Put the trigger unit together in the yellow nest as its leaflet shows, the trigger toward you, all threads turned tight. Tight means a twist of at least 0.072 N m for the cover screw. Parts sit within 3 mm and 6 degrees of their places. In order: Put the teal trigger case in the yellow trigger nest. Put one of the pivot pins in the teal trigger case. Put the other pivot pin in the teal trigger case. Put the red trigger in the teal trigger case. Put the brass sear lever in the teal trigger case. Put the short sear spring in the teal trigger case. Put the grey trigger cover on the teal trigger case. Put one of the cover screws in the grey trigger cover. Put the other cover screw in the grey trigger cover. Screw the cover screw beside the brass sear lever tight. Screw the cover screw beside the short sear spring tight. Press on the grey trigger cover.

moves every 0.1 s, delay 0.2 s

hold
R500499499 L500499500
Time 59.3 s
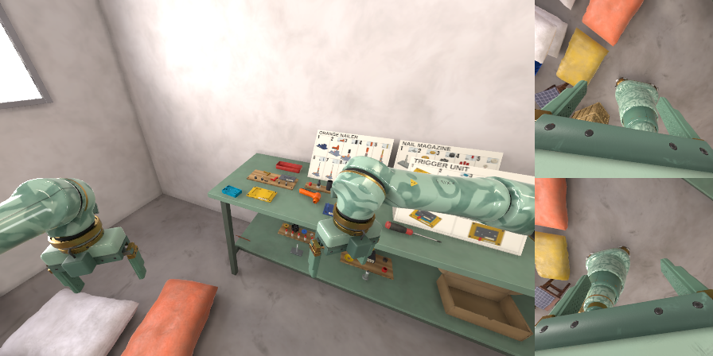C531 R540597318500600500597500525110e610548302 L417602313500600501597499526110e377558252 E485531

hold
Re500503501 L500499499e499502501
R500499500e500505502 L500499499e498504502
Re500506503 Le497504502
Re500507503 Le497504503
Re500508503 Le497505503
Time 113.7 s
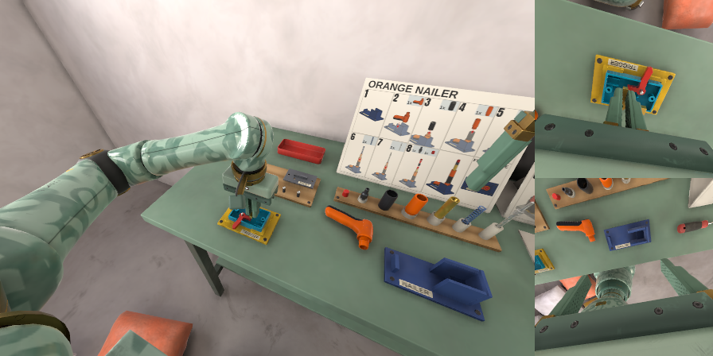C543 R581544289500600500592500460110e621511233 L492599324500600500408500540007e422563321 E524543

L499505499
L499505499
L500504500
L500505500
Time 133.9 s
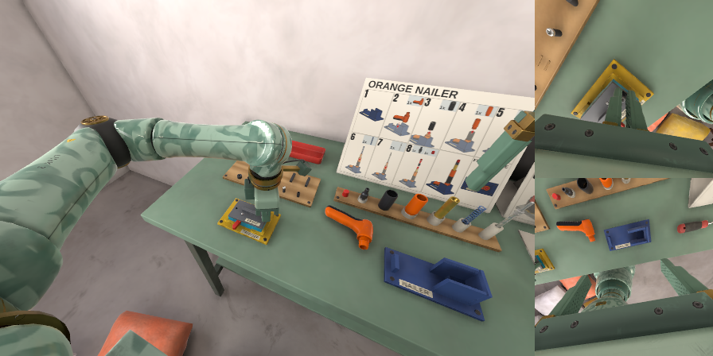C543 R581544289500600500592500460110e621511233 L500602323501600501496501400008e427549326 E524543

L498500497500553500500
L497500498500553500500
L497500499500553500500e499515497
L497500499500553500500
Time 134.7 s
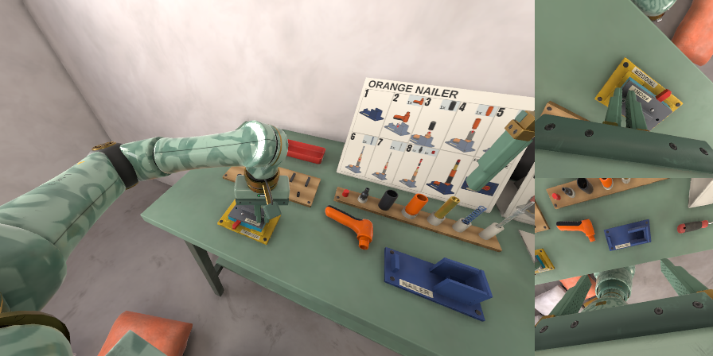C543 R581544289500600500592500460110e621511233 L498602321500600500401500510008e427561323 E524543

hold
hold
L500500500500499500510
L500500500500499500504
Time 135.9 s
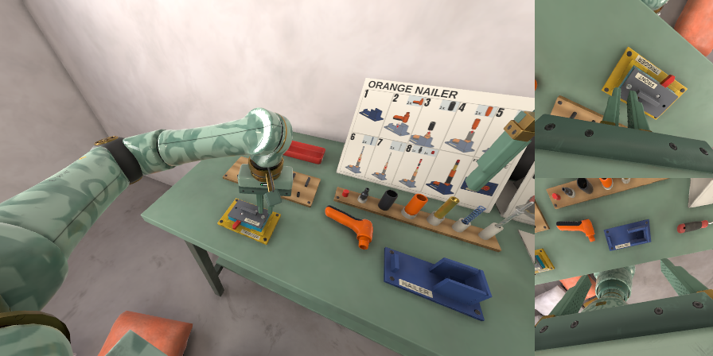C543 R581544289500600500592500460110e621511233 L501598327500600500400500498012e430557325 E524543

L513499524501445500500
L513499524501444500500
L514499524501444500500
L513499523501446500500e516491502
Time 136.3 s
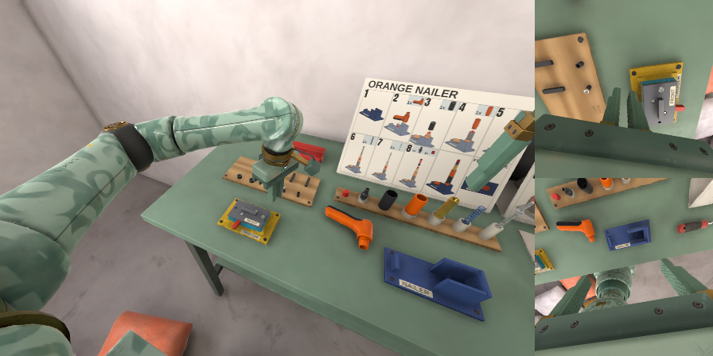C543 R581544289500600500592500460110e621511233 L507598338500600500437499423012e436551327 E524543

L512499521501451500500
L509499516501463499500
L506499509501477499500
L502499504501489500500
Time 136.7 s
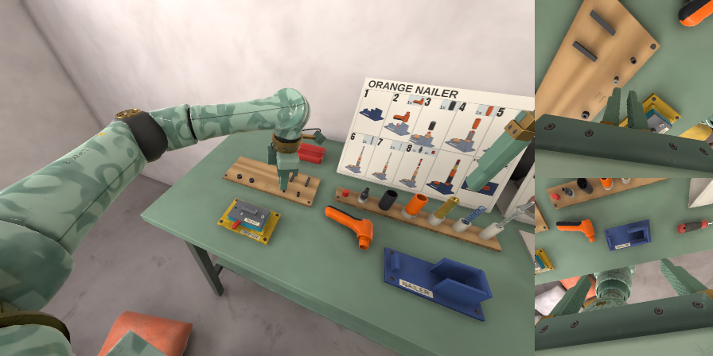C543 R581544289500600500592500460110e621511233 L513598348499600500514500401012e444546328 E524543

L500499501500497500500
hold
hold
L497506498500500500504
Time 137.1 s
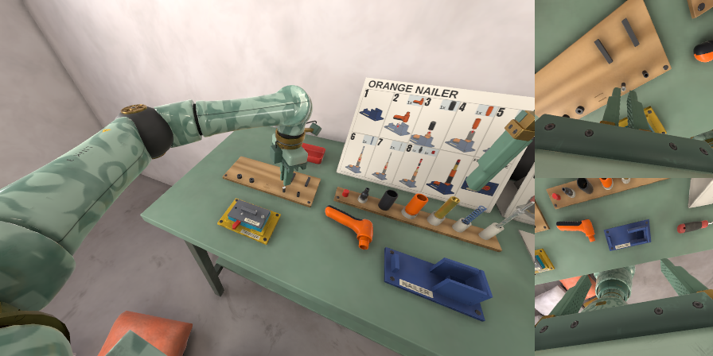C543 R581544289500600500592500460110e621511233 L515598351500600500536500407012e446544328 E524543

L495513497
L496515498
L497512499
L498507499
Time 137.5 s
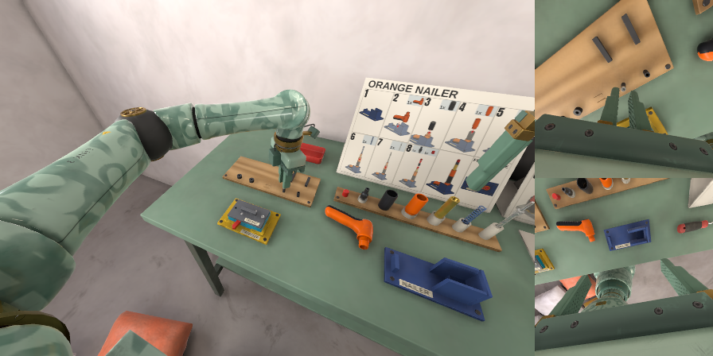C543 R581544289500600500592500460110e621511233 L514601351500600500536500407016e444546328 E524543

hold
hold
L500499500501500500490
hold
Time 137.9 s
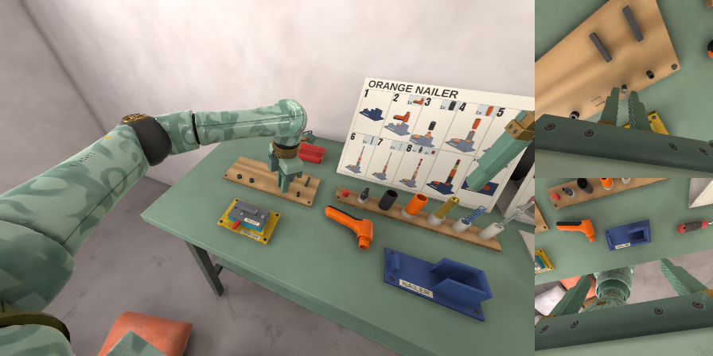C543 R581544289500600500592500460110e621511233 L513604351500600500535500406016e444548328 E524543

hold
hold
L500498499500500500497
L500490499500500500504
L496482497500498500500
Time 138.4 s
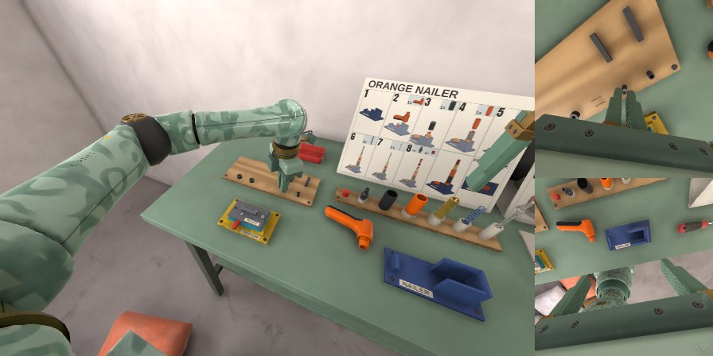C543 R581544289500600500592500460110e621511233 L513604351500600501535501407008e444548328 E524543

L482482488500488500500
L466486477500477500500
L455492471499471500500
L452497468499468500500
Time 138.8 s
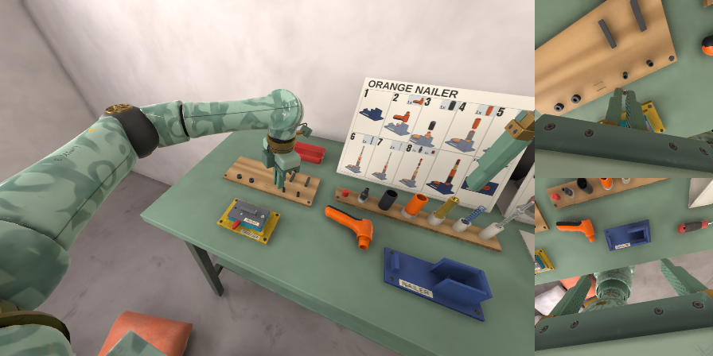C543 R581544289500600500592500460110e620511233 L507598347500600501547501412008e439544328 E524543

L453500468499468501500
L457501470499471501500
L469504479499479500500
L481507487499488500500
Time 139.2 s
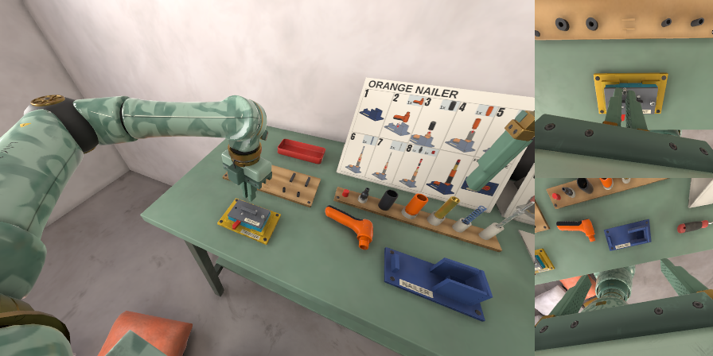C543 R581544289500600500592500460110e621511233 L487596334500600502582501443008e417539324 E524543

L491505494499494501500
hold
hold
L500500500
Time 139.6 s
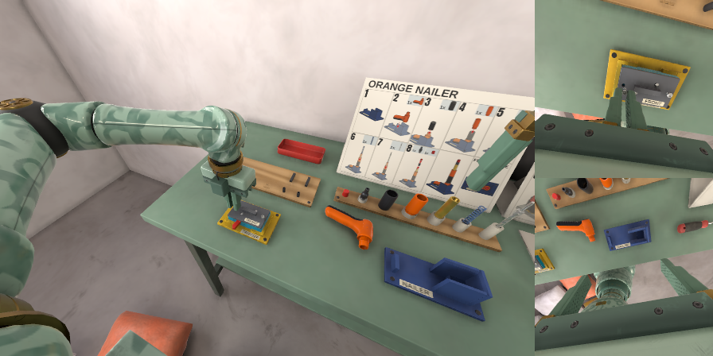C543 R581544289500600500592500460110e621511233 L480598329500600500590500457008e408538320 E524543

L500502502
L500503503
hold
L500500500
L500502500
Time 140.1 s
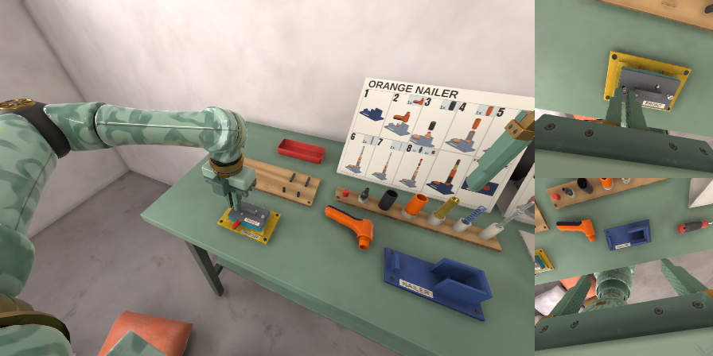C543 R581544289500600500592500460110e621511233 L480599330500600500590500457008e408539320 E524543

L500504500
L500504499
L499500500
hold
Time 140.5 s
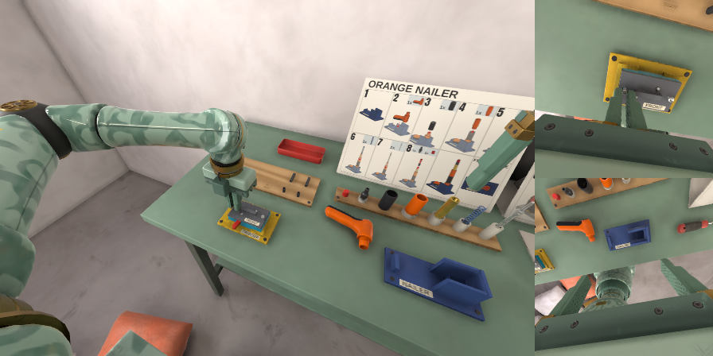C543 R581544289500600500592500460110e621511233 L480600330500600500590500457008e408539320 E524543

hold
hold
hold
hold
L500497499
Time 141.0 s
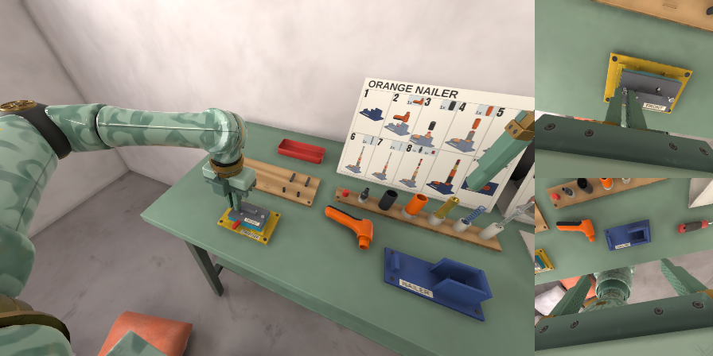C543 R581544289500600500592500460110e621511233 L480600330500600500590500457008e408539320 E524543

L500495500
L500496500
hold
hold
hold
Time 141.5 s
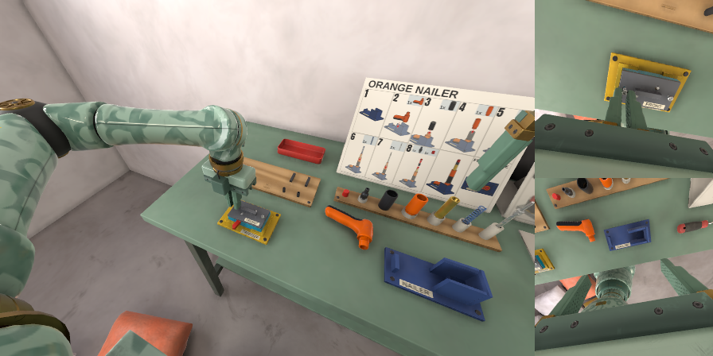C543 R581544289500600500592500460110e621511233 L480599330500600500590500457008e408539320 E524543

L500501499
L500502499
L500504499
L499505499
L500504500
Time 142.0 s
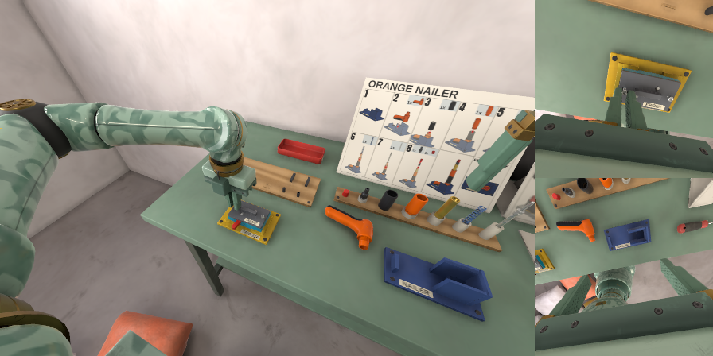C543 R581544289500600500592500460110e621511233 L480600330500600500590500457008e408539320 E524543

L500503500
L500503499
L500503499
L500500500
